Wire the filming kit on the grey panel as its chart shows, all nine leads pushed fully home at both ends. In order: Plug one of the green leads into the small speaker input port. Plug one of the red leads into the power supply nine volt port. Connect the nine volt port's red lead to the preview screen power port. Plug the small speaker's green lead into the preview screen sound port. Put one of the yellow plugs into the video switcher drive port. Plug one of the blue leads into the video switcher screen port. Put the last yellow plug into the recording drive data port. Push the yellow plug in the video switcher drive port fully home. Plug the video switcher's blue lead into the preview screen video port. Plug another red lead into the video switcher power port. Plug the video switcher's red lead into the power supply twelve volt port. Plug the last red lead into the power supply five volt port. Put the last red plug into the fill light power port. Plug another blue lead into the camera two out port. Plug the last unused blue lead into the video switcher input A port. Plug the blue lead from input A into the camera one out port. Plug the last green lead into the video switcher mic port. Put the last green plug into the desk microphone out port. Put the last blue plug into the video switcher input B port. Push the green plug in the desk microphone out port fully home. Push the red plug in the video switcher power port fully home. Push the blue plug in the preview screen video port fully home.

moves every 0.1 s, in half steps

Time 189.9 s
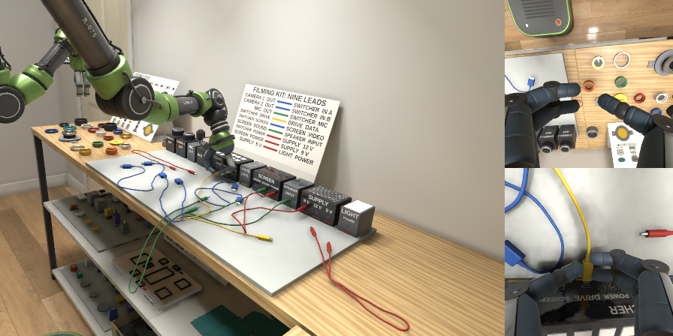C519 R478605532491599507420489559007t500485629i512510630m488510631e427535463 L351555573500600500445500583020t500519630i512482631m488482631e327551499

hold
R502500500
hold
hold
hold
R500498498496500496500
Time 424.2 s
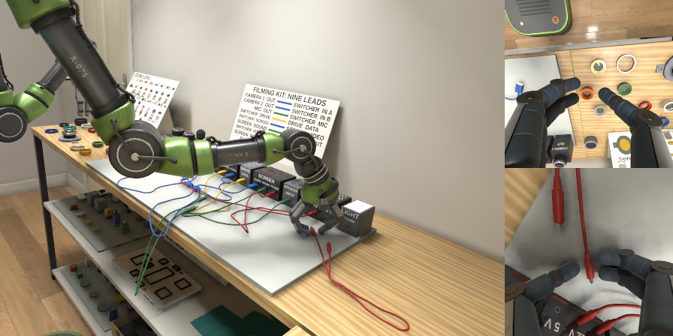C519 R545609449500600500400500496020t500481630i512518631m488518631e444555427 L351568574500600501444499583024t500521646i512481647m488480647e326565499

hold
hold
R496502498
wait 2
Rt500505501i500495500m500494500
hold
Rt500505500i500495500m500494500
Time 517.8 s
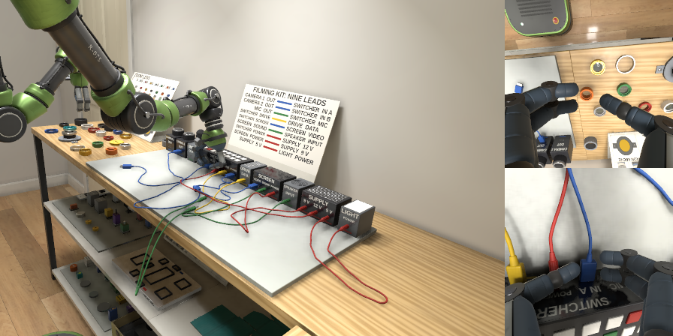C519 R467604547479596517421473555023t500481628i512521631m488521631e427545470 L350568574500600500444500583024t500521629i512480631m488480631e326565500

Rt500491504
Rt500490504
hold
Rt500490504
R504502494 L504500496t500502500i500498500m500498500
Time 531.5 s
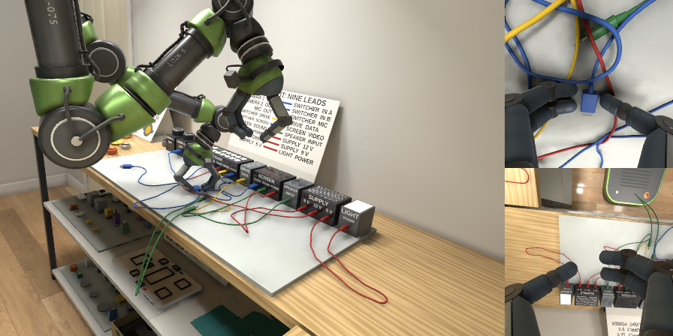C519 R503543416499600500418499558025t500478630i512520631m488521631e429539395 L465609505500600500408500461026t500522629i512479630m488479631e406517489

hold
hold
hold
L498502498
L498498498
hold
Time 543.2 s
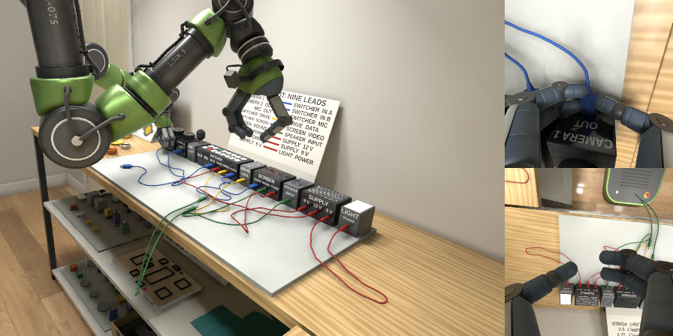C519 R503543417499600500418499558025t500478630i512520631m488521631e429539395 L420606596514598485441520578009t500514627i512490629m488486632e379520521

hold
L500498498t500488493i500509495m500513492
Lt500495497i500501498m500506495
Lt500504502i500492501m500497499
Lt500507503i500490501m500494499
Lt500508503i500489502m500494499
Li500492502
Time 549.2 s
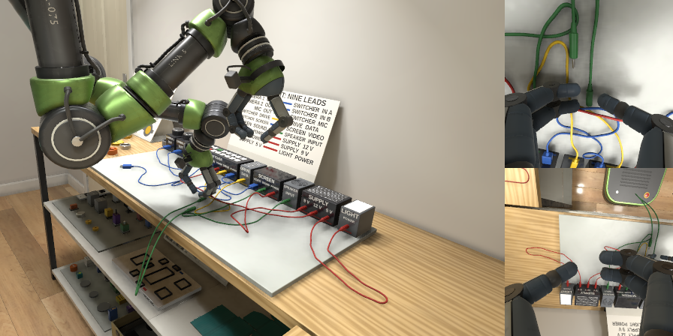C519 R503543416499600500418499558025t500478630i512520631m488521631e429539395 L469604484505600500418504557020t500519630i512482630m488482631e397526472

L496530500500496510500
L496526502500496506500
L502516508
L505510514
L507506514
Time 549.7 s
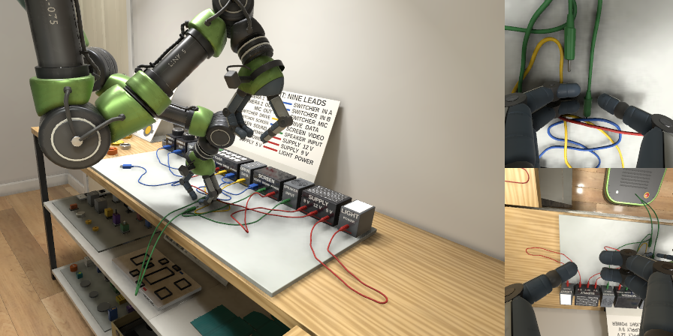C519 R503543416499600500418499558025t500478630i512520631m488521631e429539395 L470609485500600500416500555020t500519630i512482630m488482631e404521473

hold
L500504506
L500504504
hold
Lt500502501
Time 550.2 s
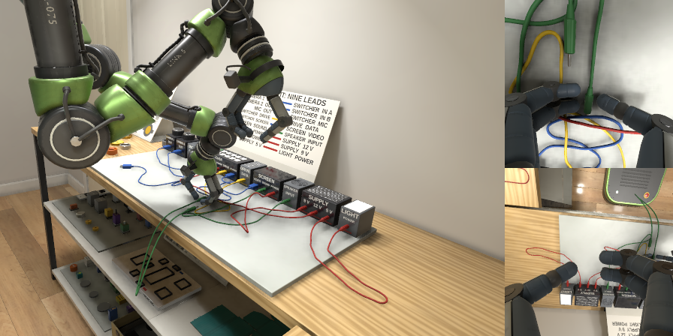C519 R503543416499600500418499558025t500478630i512520631m488521631e429539395 L470609486500600500416500555019t500518629i512482630m488482631e406520474

Lm500500499
hold
L498502502
L498498502t500502502
L498494504
Lt500502502
L498498504m500500501
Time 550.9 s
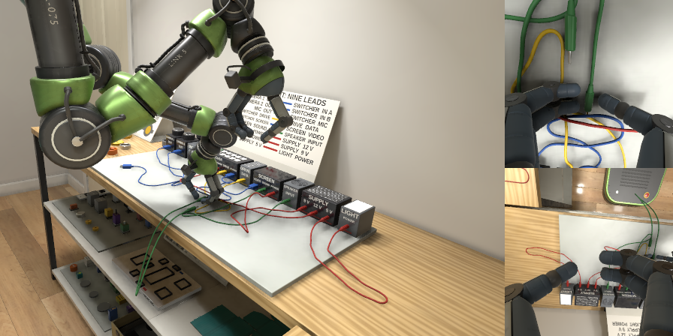C519 R503543416499600500418499558025t500478630i512520631m488521631e429539395 L471609486500600500416500555020t500520630i512482630m488482630e405520474

L498502502
L498506500
hold
hold
hold
hold
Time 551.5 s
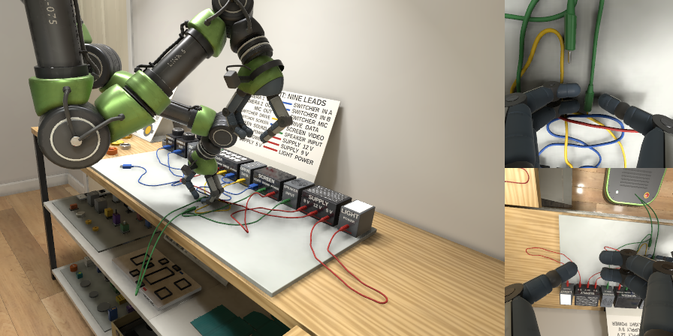C519 R503543416499600500418499558025t500478630i512520631m488521631e429539395 L471609487500600500416500555021t500520630i512482630m488482631e406519474

Lt500495500i500504500m500505499
Lm500505500
Lt500495500i500504500m500505500
Lt500495500i500505500m500505500
Lt500495500m500505500
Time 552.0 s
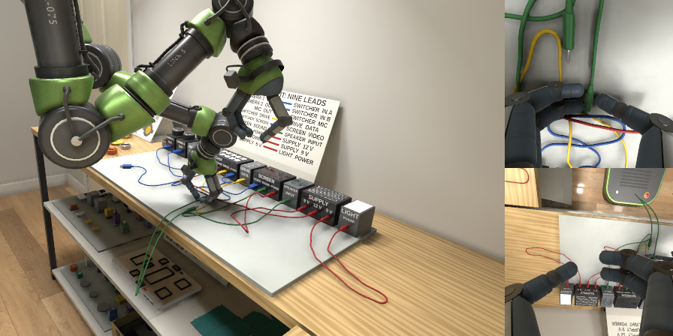C519 R503543416499600500418499558025t500478630i512520631m488521631e429539395 L470609487500600500416500555012t500516629i512487630m488488631e406519474

Lt500495500i500505500m500505500
Lt500495500i500505500m500502500
Lt500501500i500505500m500500499
Lt500497498i500502499m500503498
Lt500490494i500506496m500508496
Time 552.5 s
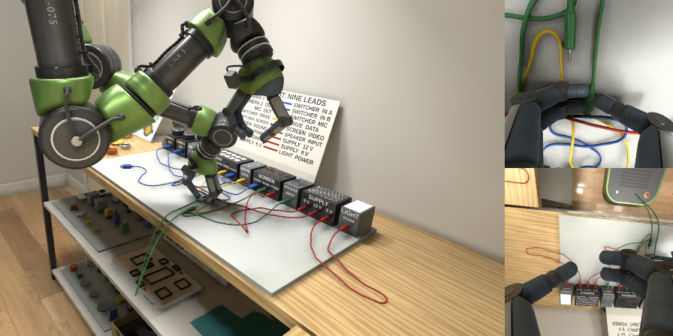C519 R503543416499600500418499558025t500478630i512520631m488521631e429539395 L471609487500600500416500555006t500514629i512492631m488490630e406519474

Lt500484490i500510493m500513493
Lt500484489i500511493m500513493
L494500496t500487492i500510494m500511494
L490496490
L485490481500502498500t500487492
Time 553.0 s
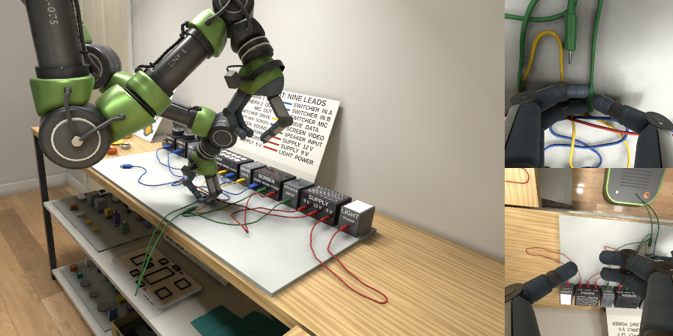C519 R503543416499600500418499558025t500478630i512520631m488521631e429539395 L471609486500600500416500555002t500511627i512492630m488492630e405520474

L479486473500502496500t500487491i500511493m500512493
L479476471500504492500
L481464475500506488500
L485450483501508484500
L488444492499508484500t500490495i500509495m500510495
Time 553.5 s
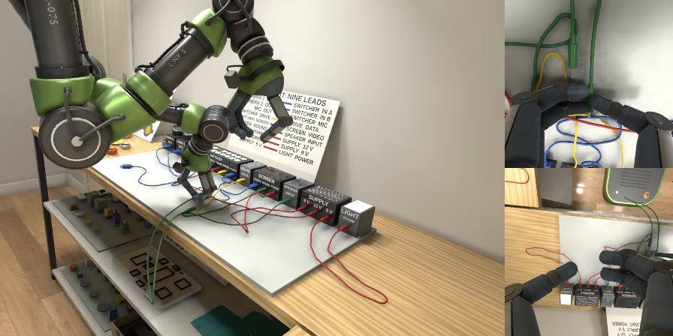C519 R503543416499600500418499558025t500478630i512520631m488521631e429539395 L468604482506600500418505557001t500510626i512492630m488492630e395527472

L492452496499506486500t500490494
Lt500488493i500510494m500511494
L496486500500502496500
Lt500491495i500508495m500509495
hold
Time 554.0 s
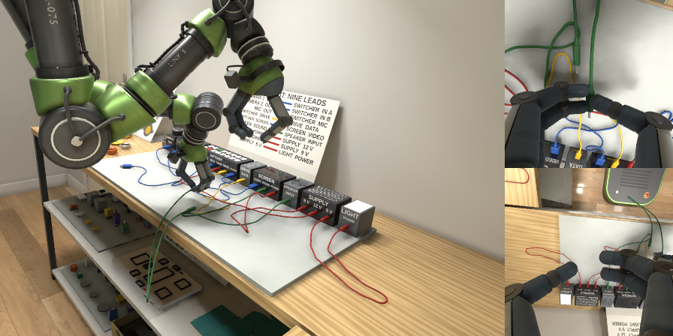C519 R503543416499600500418499558025t500478630i512520631m488521631e429539395 L467598481512599499420510560001t500510627i512492630m488492631e389530471

hold
hold
hold
L489496516500504492500
L483496535500508488500
L472494559
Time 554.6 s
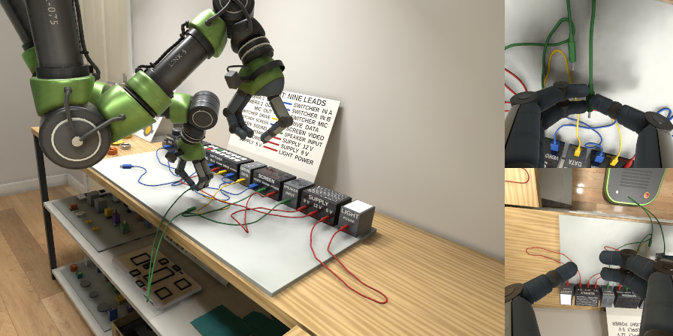C519 R503543416499600500418499558025t500478630i512520631m488521631e429539395 L466598484515599499422512562001t500510627i512491630m488492631e386531472

L467492579502506496500
L458490599504504504500
L454488616504502510500
L449486628503500514500
L447486636501500518500
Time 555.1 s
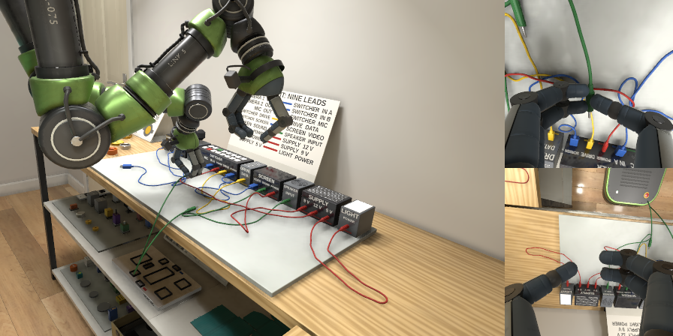C519 R503543416499600500418499558025t500478630i512520631m488521631e429539395 L458596504511599500423509563001t500510627i512491630m488492631e381534477

L447486638501500518500
L451486636497500514500t500489493i500509494m500510493
L461492627492508500500t500490494i500509495m500510494
L474500615485514483500t500491495i500508495m500509494
L484510599479520471500t500490494i500509495
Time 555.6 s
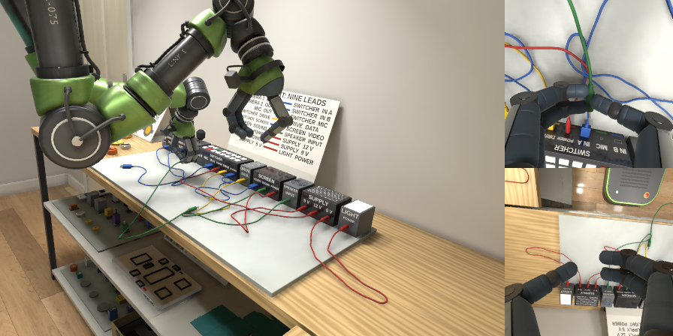C519 R503543416499600500418499558025t500478630i512520631m488521631e429539395 L451595529509599494426511566001t500510627i512491630m488492630e380533485

L493518590477522465500t500489493i500510494m500511493
L499524576479520467500t500487491i500511493m500512492
L508530566483516471500i500512493
L514534555489512480500t500486491i500512492
L520534543t500487492m500513492
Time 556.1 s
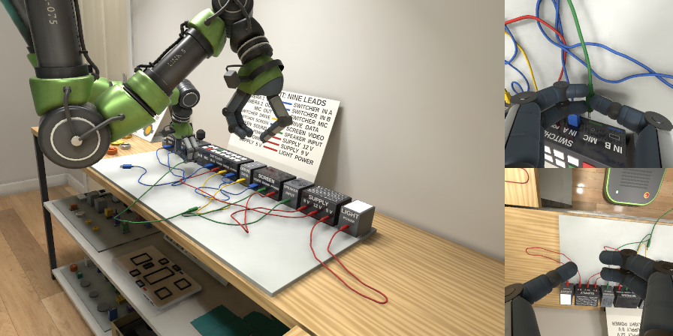C519 R503543416499600500418499558025t500478630i512520631m488521631e429539395 L452601543525594479438533571000t500509626i512491630m488492630e378532492

L521530533
L517524523
L511516514
Lt500490494i500510494m500510493
Lt500492496i500509495m500509494
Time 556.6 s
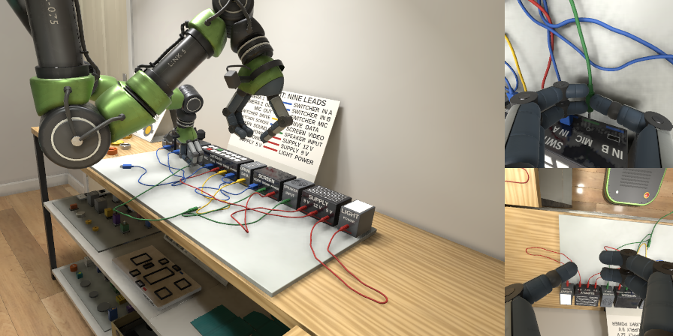C519 R503543416499600500418499558025t500478630i512520631m488521631e429539395 L455605547527594478439534572001t500510627i512491630m488492630e382530496

L498498500500500498500
hold
hold
L504500504502502500500
L510500508502504500500
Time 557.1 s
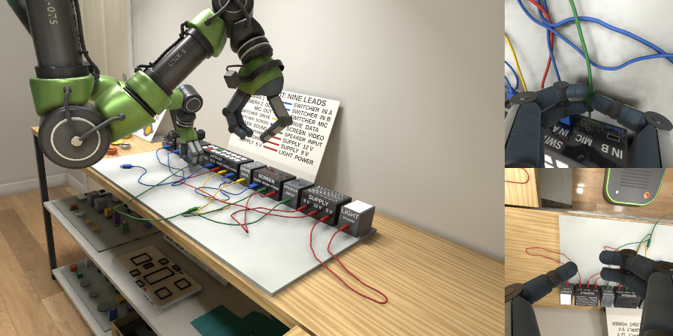C519 R503543416499600500418499558025t500478630i512520631m488521631e429539395 L456605547527594479440534572001t500510627i512491631m488492630e382530496

L516500513
L517500515
L515500515
L513498515
L510498512
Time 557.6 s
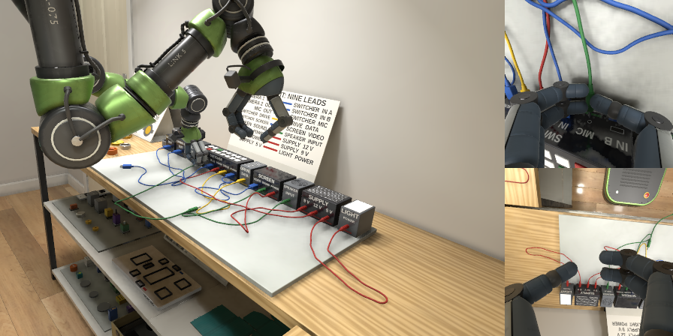C519 R503543417499600500418499558025t500478630i512520631m488521631e429539395 L459605550527594479441534573001t500510627i512491631m488492630e386527499

L508496510
L508496508
L508496508
L508496508
L508496508
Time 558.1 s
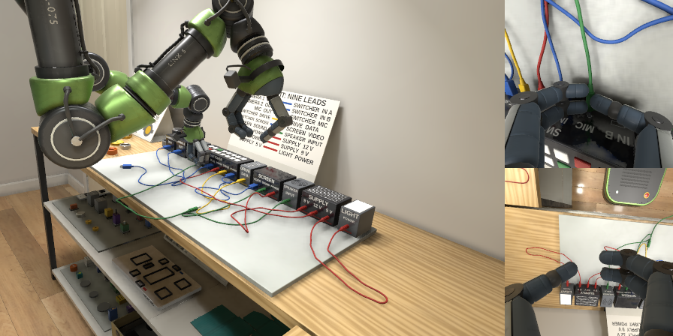C519 R503543416499600500418499558025t500478630i512520631m488521631e429539395 L461605552527594478441534573001t500510627i512491631m488492630e388525501

L508494510t500490494i500510494m500510494
L510494510t500489493i500511493m500511493
L512494512t500487491i500512492m500512492
L512496510i500513492m500513491
L512496512
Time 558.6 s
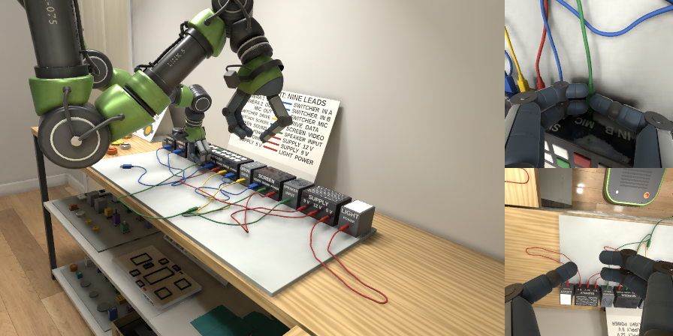C519 R503543416499600500418499558025t500478630i512520631m488521631e429539395 L462605553526594478440534573001t500510627i512491630m488492631e390524503

L513496515
L515494517
L517494517
hold
L512492510
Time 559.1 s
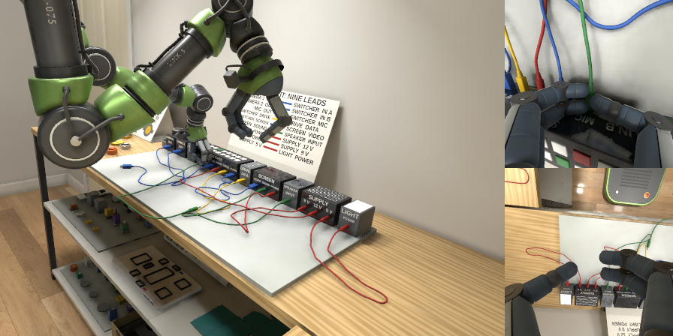C519 R503543416499600500418499558025t500478630i512520631m488521631e429539395 L463605554526594478440533573001t500510626i512491630m488492630e392522504

hold
L510492510
L504494504
L496494498
L494494494
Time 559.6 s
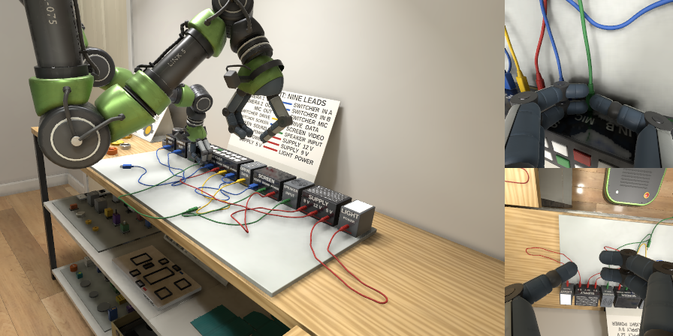C519 R503543416499600500418499558025t500478630i512520631m488521631e429539395 L462605554527594479440533573001t500510627i512491630m488492631e391523504

L492496492
hold
hold
hold
hold
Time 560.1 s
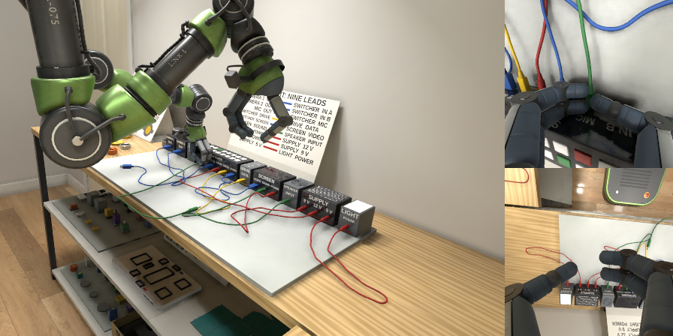C519 R503543417499600500418499558025t500478630i512520631m488521631e429539395 L462604553527594479441534573001t500510627i512492630m488493631e390524503

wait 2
L494498496t500493496i500506496m500507496
L496498496t500501500i500501500m500501500
Lt500502500i500499500m500499500
L496498498t500503500i500497500m500497500
Lt500503500i500496500m500496500
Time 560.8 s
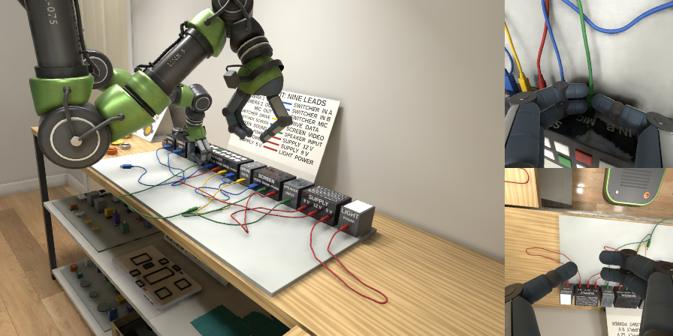C519 R503543416499600500418499558025t500478630i512520631m488521631e429539394 L462604553527594479441534573004t500512627i512490630m488491631e390524502

Lt500506501i500493500m500492500
hold
Lt500503502i500496500
hold
hold
hold
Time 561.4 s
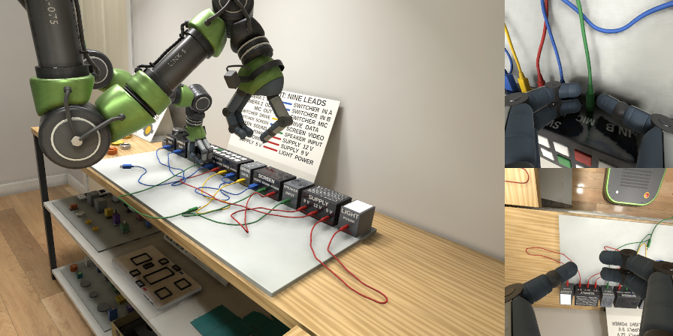C519 R503543416499600500418499558025t500478630i512520631m488521631e429539394 L462604553527594479441534573017t500518629i512483631m488483631e390524503

hold
L492482492t500501500i500499500m500498500
L483464483
L469448465i500499500
L462442445
L471444413502500502500
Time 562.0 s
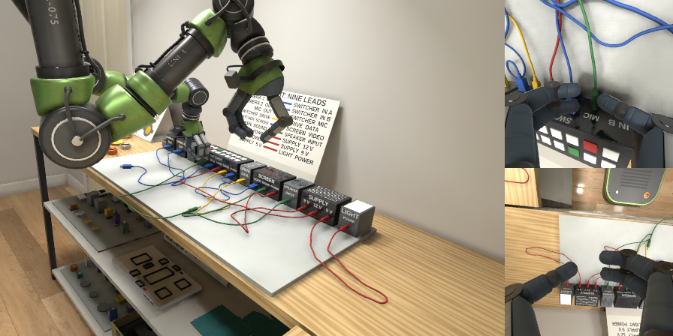C519 R503543417499600500418499558025t500478630i512520631m488521631e429539395 L459598549527594479441533573020t500519629i512482631m488482631e384528498

L488450383504498504500
L507460358508498506500
L520470341508498506500
L526480331510498506500
L526488327510498506500
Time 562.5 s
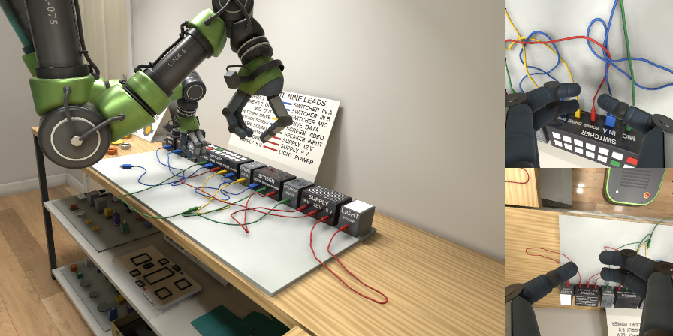C519 R503543416499600500418499558025t500478630i512520631m488521631e429539395 L460591523524596484439528574020t500519629i512482631m488482631e378534485

L528496327510500504500
L528500329510502502500
L530506339510502500500
L530512349508502500500
L527516367506500500500
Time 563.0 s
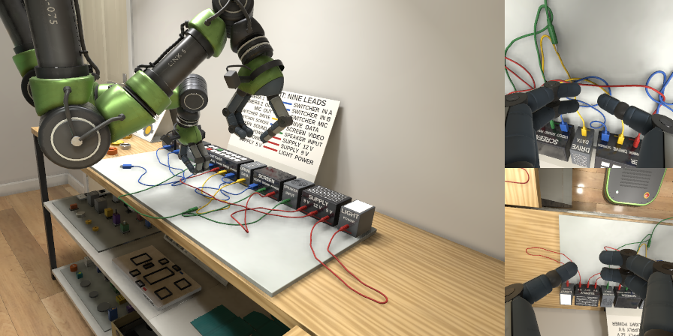C519 R503543416499600500418499558025t500478630i512520631m488521631e429539395 L466591491522597492438521576020t500519629i512482631m488482631e378535474

L522518383506498502500
L516516401506496504500
L509516416504496506500
L504512436504496506500
L502510452502496504500
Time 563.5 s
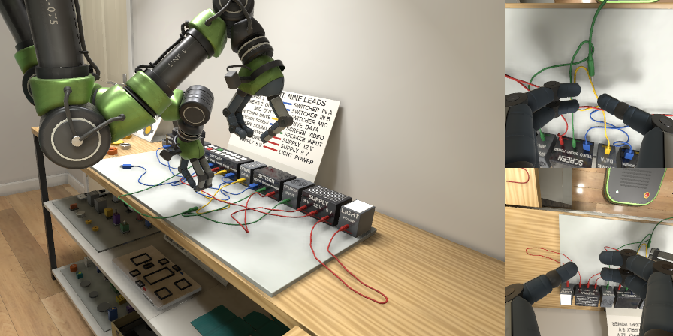C519 R503543416499600500418499558025t500478630i512520631m488521631e429539395 L469594472519598496436516575020t500519629i512482631m488482631e384532468

L499506470
hold
hold
hold
hold
L494506500500498502500
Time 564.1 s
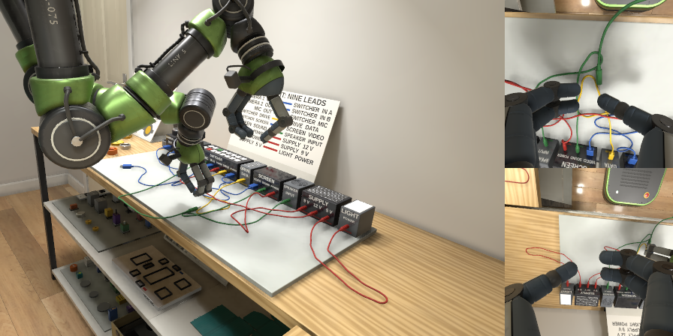C519 R503543416499600500418499558025t500478630i512520631m488521631e429539395 L469595468518598497435515575020t500519629i512482631m488482631e385532467

L490516500500494504500
L486528499500488508500
L484536501500484510500
L484540501499484514500
L488540502499484516500
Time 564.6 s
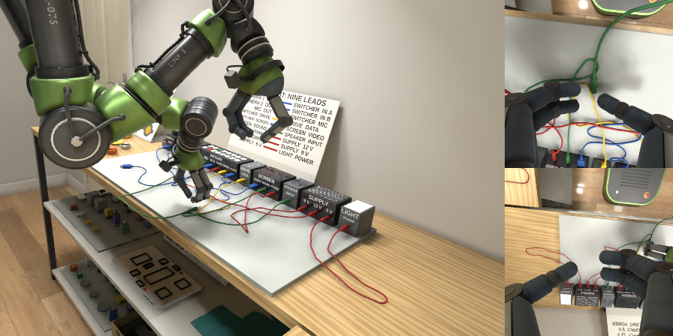C519 R503543416499600500418499558025t500478630i512520631m488521631e429539395 L467601468513599498429511570020t500519629i512482631m488482631e387531467

L492536500501488518500
L496532500501490518500
L498526500503492516500
L496520500501494514500
L490512506
